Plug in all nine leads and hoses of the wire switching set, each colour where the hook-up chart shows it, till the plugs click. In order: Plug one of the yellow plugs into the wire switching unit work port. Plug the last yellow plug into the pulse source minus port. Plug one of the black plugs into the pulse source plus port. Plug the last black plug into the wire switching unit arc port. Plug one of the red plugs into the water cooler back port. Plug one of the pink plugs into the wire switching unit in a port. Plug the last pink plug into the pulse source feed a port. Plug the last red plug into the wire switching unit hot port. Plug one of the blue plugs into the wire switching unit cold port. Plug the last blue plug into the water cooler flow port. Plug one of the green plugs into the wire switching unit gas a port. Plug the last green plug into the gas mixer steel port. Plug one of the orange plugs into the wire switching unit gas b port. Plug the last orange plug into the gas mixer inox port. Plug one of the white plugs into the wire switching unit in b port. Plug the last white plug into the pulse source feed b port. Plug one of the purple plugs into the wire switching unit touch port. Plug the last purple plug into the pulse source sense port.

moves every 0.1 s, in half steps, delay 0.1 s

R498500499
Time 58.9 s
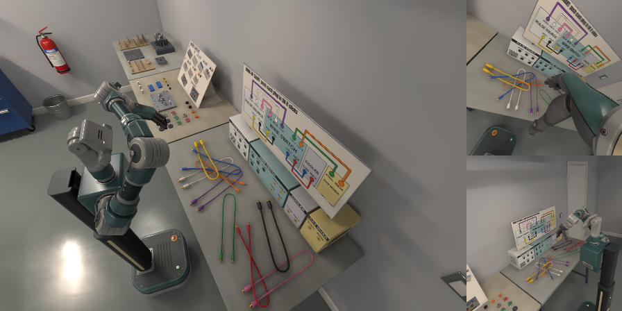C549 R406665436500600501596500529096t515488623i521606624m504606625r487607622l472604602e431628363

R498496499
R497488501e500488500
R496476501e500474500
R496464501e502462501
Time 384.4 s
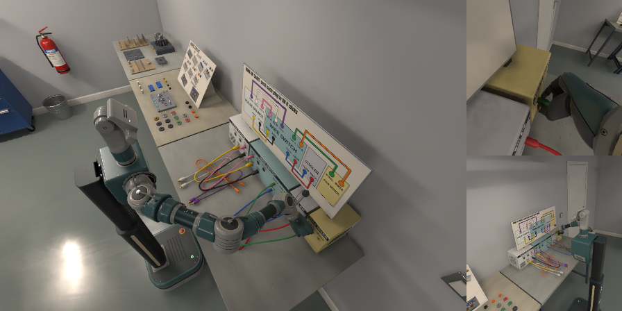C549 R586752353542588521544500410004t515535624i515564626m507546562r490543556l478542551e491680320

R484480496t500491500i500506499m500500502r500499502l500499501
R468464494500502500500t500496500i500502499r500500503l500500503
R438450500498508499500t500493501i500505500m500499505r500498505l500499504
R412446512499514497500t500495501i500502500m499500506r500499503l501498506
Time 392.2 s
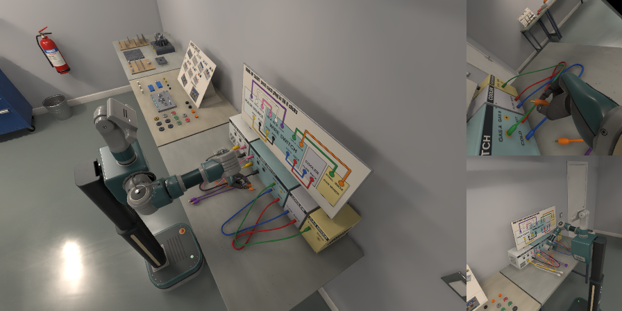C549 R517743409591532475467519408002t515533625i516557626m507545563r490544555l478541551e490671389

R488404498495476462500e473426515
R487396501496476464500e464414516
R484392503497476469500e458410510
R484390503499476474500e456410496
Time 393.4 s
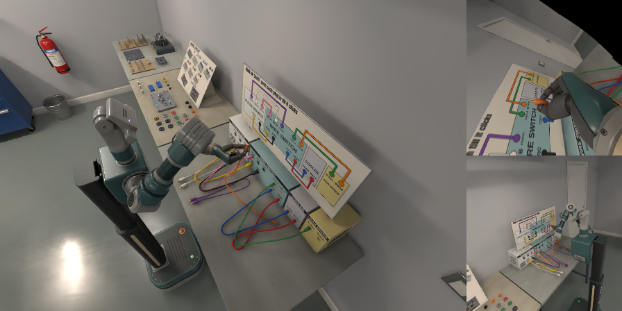C549 R510673411594482529532523408002t515534624i516557626m507545563r490544555l478541551e465618371

R488386498505472491500e446458388
R489386496505470491500e476488371
R489386494507470492500e510522359
R493386491507470492500e527546360
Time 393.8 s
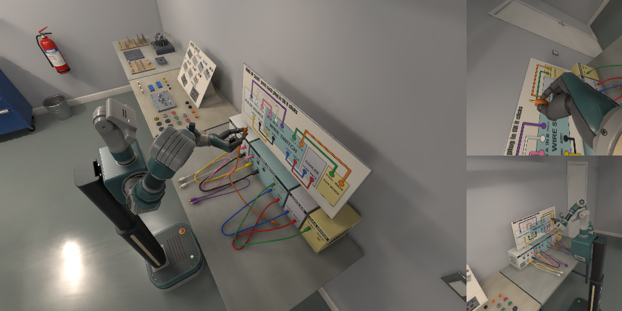C549 R507649411585475547552525418002t514534624i516557626m507545563r490544555l478541551e456610347

R495386490507470492500e531564371
R494384487509470493500e533576384
R495386485508468495500e533582401
R499388480506468496500e531584418
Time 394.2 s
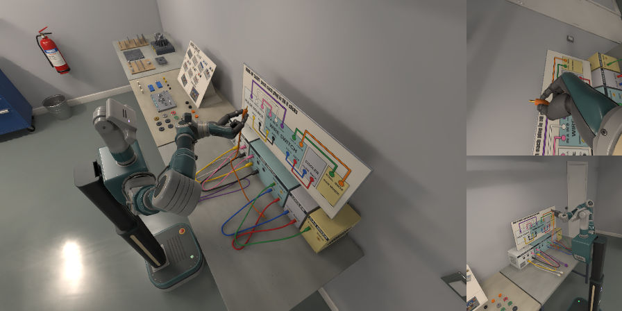C549 R506625409572468562570527433002t514534624i516558626m507545563r490544555l478541551e461622320

R503388475506468496500e529580434
R506390468508468496500e523574449
R508392460510468497500
R512398451510468497500
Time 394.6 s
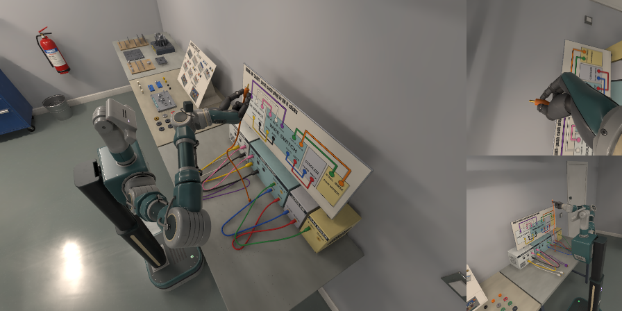C549 R507600404555463575583528453002t514534624i516558626m507545563r490544555l478541551e467638307

R515404442511468498500e501548462
R522416429511468498500e502550467
R531428422513470499500
R536440411513474500500
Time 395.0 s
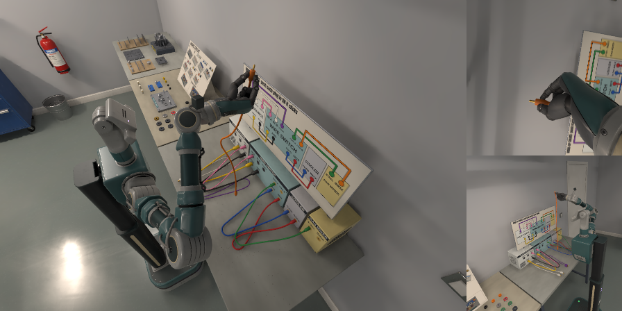C549 R511580392536457583592530475002t514534624i516558626m507545563r490544555l478541551e467647299

R538454405511476500500
R539466401506480500500
R542478398504482501500t508540478i509460475
R542486398502484501500
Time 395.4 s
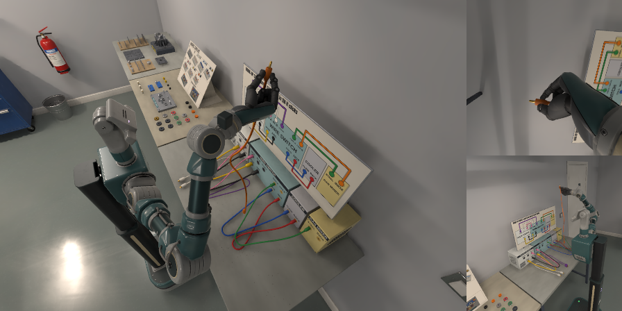C549 R519570371522451584595532494002t514534624i516558626m507545563r490544555l478541551e466655294

R544494399498486499500e494516487
R544500399496490500500
R542506398494492500500
R544516401491492501500
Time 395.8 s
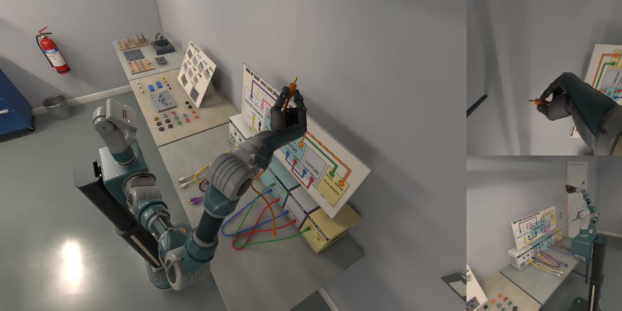C549 R529568349514451586594533504002t515534624i516558626m507545563r490544555l478541551e465658292

R545524404489494500500
R543538409489496500500
R539552414489496500500
R530570426490498498500
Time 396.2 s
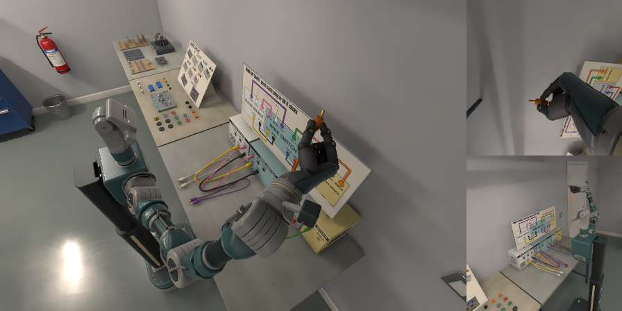C549 R539574328510457590594534506002t515534624i516558626m507545563r490544555l478541551e467657293

R522586440492500499500
R515598454493502502500
R507606469493502502500
R500610483493504502500
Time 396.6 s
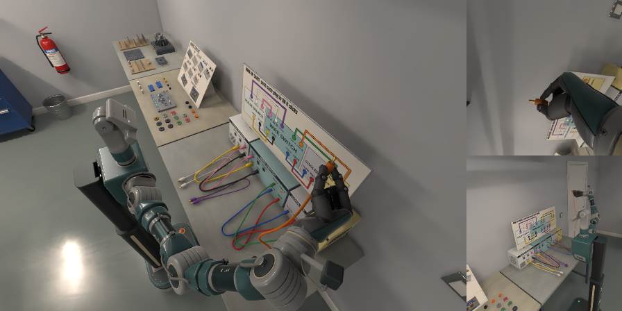C549 R545592314509463592594534505002t515534624i516558626m507545563r490544555l478541551e466665289

R495612496495504502500
R488610508495504502500
R483610517495504502500
R477608528497504503500e438562471
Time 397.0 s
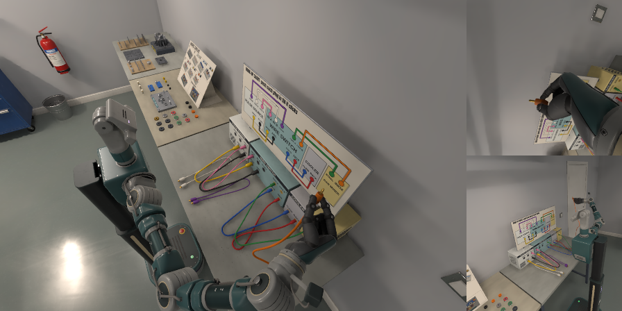C549 R545616312512467593593536500002t515534624i516558626m507545563r490544555l478541551e455680280

R471604536496504505500e443560476
R467600548496504505500e443554481
R468590550494504504500e444542485
R479556533t505534484i507465481m500500499l501501500
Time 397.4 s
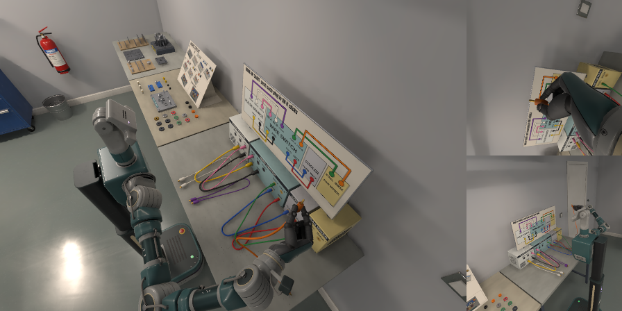C549 R541639320516469594592538497002t515534624i516558626m507545563r490544555l478541551e442693274

R491518514i507466481
R497502503t506537481i508463478
Rt505531486i506469484
Rt504523491i504476489m500501499r500500499l500500499
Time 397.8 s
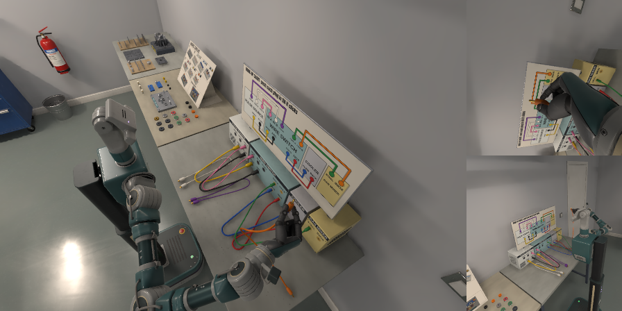C549 R538647324518471594592539495002t515534624i516557626m507545562r490544555l478542551e437696273

Rt504520493i504479491
R496496505m500500501
R496496505r500500501l500500501
hold
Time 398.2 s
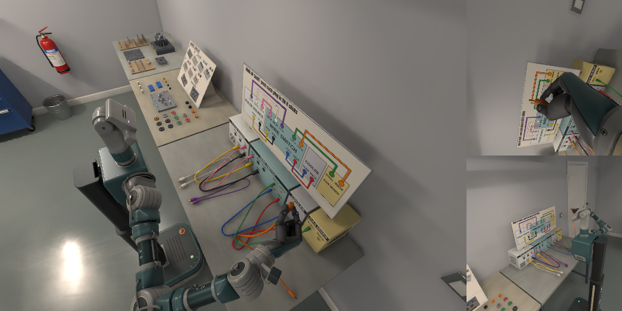C549 R538646324518471594592539495004t516533625i516557626m507546562r490544555l478542550e437696273

hold
hold
R483534528497502501500
R467572554495506502500
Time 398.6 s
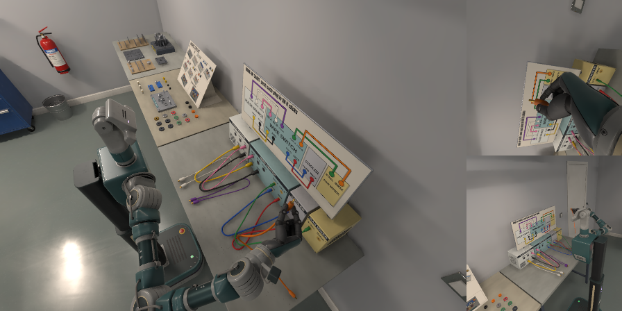C549 R538646324518471594592539495003t516533625i516557626m507545563r490544556l477542551e437696273

R460588568494508504500
R459584570493506506500t503526490i505476489e449518494
R463584571489506507500t503530487i505472486
R467584571487506506500t503529488i505473487
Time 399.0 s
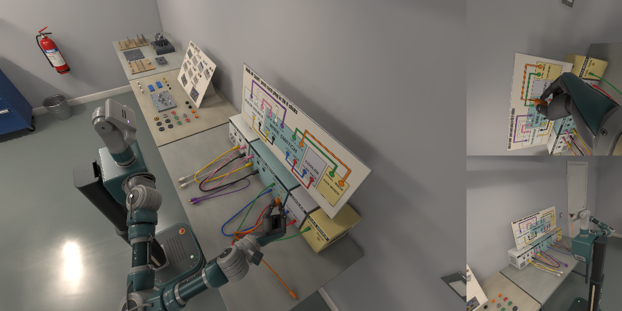C549 R531663337523475594590542489003t516533625i516557626m507545563r490544556l477542551e426700271

R470586570483506506500t504530488i506472487
R473586567480506507500t505533485i506468483
R475586566476506508500t505537482i507465480e502450494
R478588564474504507500t506542477i509461475e521472501
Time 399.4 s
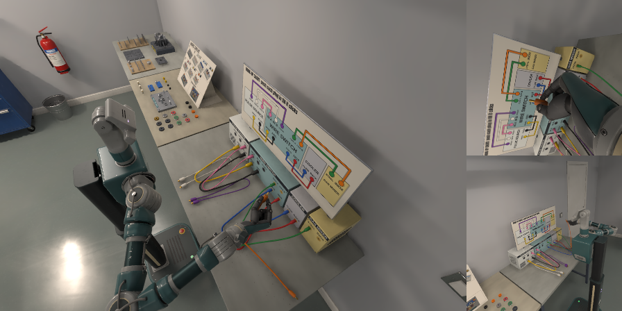C549 R525682351528487595588544480003t515533625i516557626m507545563r490544556l477542551e420692269

R484588565471502508500t506542478e537498505
R489590562468500511500t506541478e550502508
R495588560464498516500e564496511
R500588558461498519500
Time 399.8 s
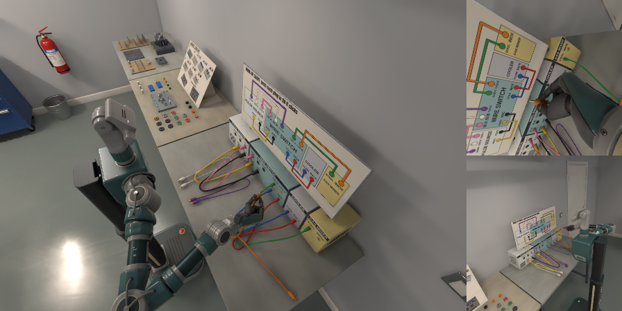C549 R522701364529509595584545470002t515534625i516557626m507545563r490544556l477542551e427689270

R507582554459498519500
R513580552459500519500
R518576549459506519500
R523574547460510517500
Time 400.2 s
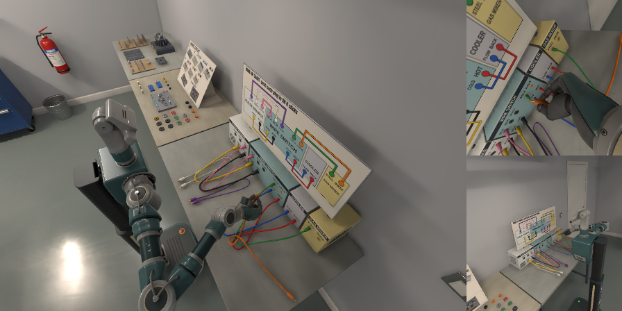C549 R524721375525539589578546458002t515534625i516557626m507545563r490544556l477542551e446686275

R530570545462516516500
R538566546463522512500e612486589
R546562549465528508500e610484605
R554558550467530507500
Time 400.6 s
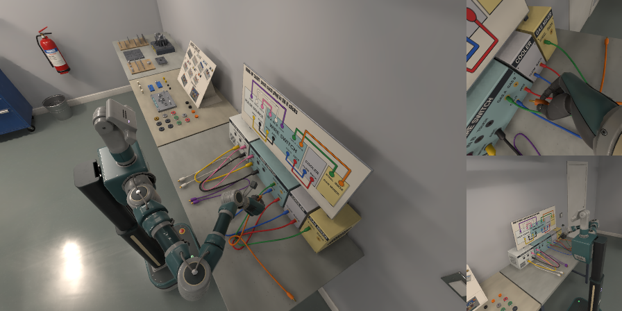C549 R531737384527565571567540438002t515534624i516557626m507545563r490544556l477542551e470683291

R565550550472530507500
R571544550477526504500
R564532545482520502500
R551520534487512500500
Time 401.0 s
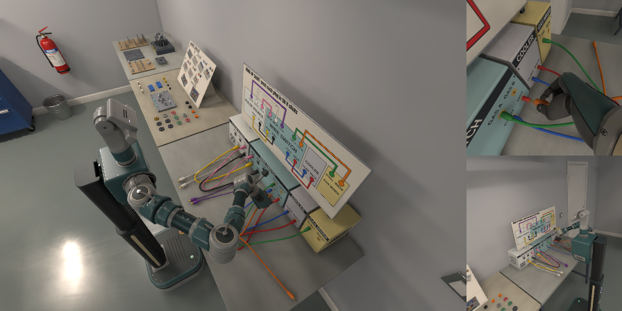C549 R545749393536579550551528419002t515534625i516557626m507545563r490544556l477542551e490683316

R529506519
R511500506498502499500
Rt506539480i509462477
Rt504532486i506468484m500500499r500500499l501500499
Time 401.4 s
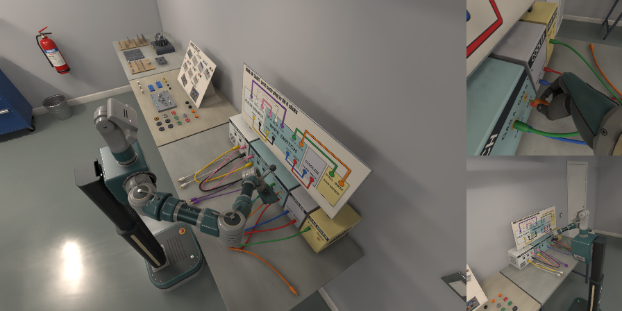C549 R553752398538582543546523414002t515534625i516557626m507545563r490544556l477542551e494684327

Rt503524491i504476489m500501498
Rt503521493i504479491m500500499
hold
hold
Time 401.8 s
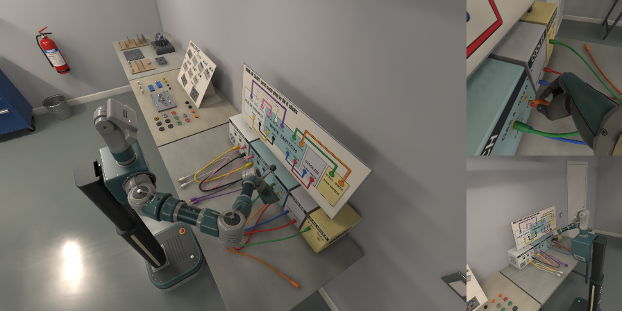C549 R553752398539582543546523414003t515533625i517557626m507546561r490544555l478542550e494684327

hold
hold
hold
R498500499
hold
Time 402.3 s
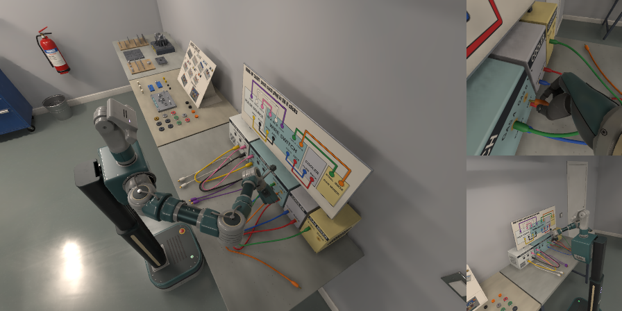C549 R553752398539582543546523414004t515532625i516557626m507545562r490544555l478542550e494684327

hold
hold
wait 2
R499496504496506505500
R500496504494514511500
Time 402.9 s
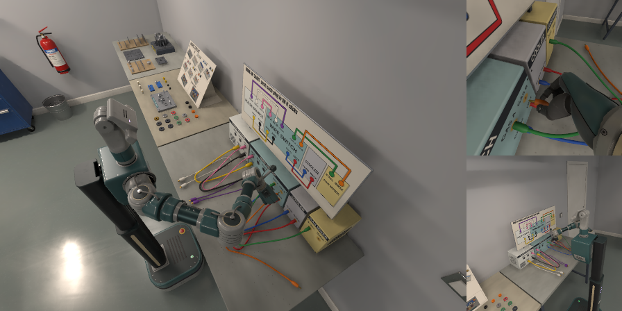C549 R553752398539582543546523414004t515532625i516557626m507545562r490544555l478542550e494684327

R502496507493516512500
R502496505494514511500
R501496503495508507500
hold
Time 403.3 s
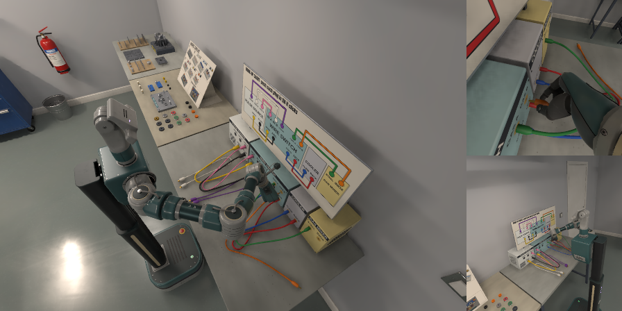C549 R554752398536586535535523409004t515532625i516557626m507545562r490544555l478542550e496683333

hold
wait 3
R497498501
R499496502
R503496503
